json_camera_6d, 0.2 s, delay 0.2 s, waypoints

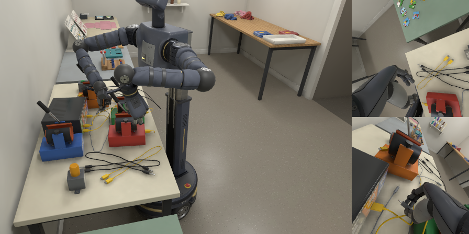R -465 -49 1664, -16 87 47, 6 -47 88, 7, tips 14 33 124, 23 56 125, 6 54 125, -10 41 57, -22 41 52. L -182 -2 1103, -23 30 93, -56 -82 12, 28, tips 15 -25 124, 24 -69 126, 6 -68 125, -10 -40 66, -22 -39 60. Base. Camera 1711, 4 -85 -52
{"right": {"position": [-0.465, -0.049, 1.664], "rotation": [-0.986, -0.166, -0.018, 0.063, -0.469, 0.881], "gripper": 0.007, "thumb": [0.014, 0.033, 0.124], "index": [0.023, 0.056, 0.125], "middle": [0.006, 0.054, 0.125], "ring": [-0.010, 0.041, 0.057], "little": [-0.022, 0.041, 0.052]}, "left": {"position": [-0.182, -0.002, 1.103], "rotation": [-0.794, 0.495, -0.354, -0.563, -0.817, 0.121], "gripper": 0.028, "thumb": [0.015, -0.025, 0.124], "index": [0.024, -0.069, 0.126], "middle": [0.006, -0.068, 0.125], "ring": [-0.010, -0.040, 0.066], "little": [-0.022, -0.039, 0.060]}, "base": [0.000, 0.000, 0.000]}

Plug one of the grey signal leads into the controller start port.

{"right": {"position": [-0.456, -0.011, 1.615], "rotation": [-0.932, 0.012, -0.362, -0.345, -0.339, 0.875], "gripper": 0.000, "thumb": [0.017, 0.052, 0.117], "index": [0.021, 0.046, 0.121], "middle": [0.005, 0.045, 0.121], "ring": [-0.010, 0.042, 0.056], "little": [-0.022, 0.041, 0.051]}, "left": {"position": [-0.182, -0.002, 1.104], "rotation": [-0.794, 0.494, -0.355, -0.563, -0.818, 0.119], "gripper": 0.029, "thumb": [0.015, -0.026, 0.124], "index": [0.024, -0.069, 0.126], "middle": [0.006, -0.068, 0.125], "ring": [-0.010, -0.040, 0.066], "little": [-0.021, -0.039, 0.060]}, "base": [0.000, 0.000, 0.001]}
